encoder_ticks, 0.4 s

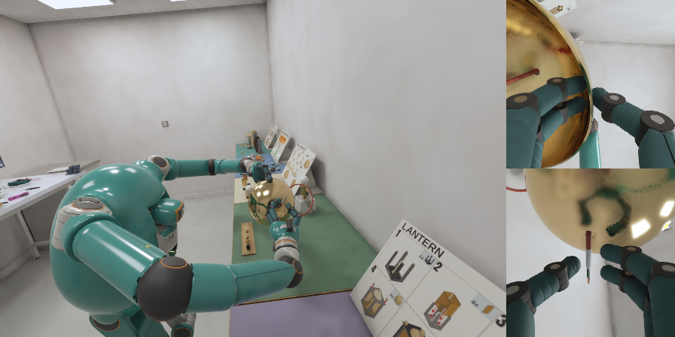R joints 82 58 -91 80 -137 -61 157, 549 -61 290, 12 95 29, -94 1 35, 18, tips 0 -18 145, 12 17 146, -12 17 146. L joints 59 60 -40 108 -46 21 -55, 522 29 348, 33 -95 0, 0 0 100, 1, tips 0 7 144, 12 -11 146, -12 -11 146. Torso joints 473. Base. Camera 453 -738 643, 1 95 -30, 99 -5 -10
2980,2711,1011,2963,487,1358,3829,18,0,-18,145,12,17,146,-12,17,146,2725,2732,1591,3277,1528,2288,1420,1,0,7,144,12,-11,146,-12,-11,146,473,0,0,2048

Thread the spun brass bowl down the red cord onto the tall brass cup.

2988,2705,1008,2970,497,1376,3848,17,0,-17,145,12,16,146,-12,15,146,2723,2732,1593,3277,1528,2288,1418,0,0,0,140,12,-6,144,-12,-6,144,473,0,0,2048
